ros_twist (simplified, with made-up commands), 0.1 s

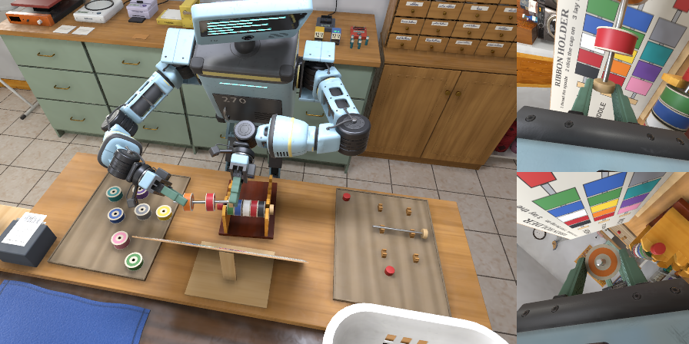R 624 -77 205, 27 92 -29, -57 -9 -82, 51. L 597 59 206, 91 0 -40, -40 -7 -91, 30. Base. Camera 1169 232 955, -67 -12 -73, -18 98 0

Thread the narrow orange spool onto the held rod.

right_twist: {linear: {x: 0.000, y: 0.000, z: 0.000}, angular: {x: 0.00, y: 0.00, z: 0.00}}
right_gripper: {position: 0.041}
left_twist: {linear: {x: 0.031, y: -0.159, z: -0.004}, angular: {x: 0.00, y: 0.00, z: 0.00}}
left_gripper: {position: 0.000}
cmd_vel: {linear: {x: 0.000, y: 0.000}, angular: {z: 0.00}}
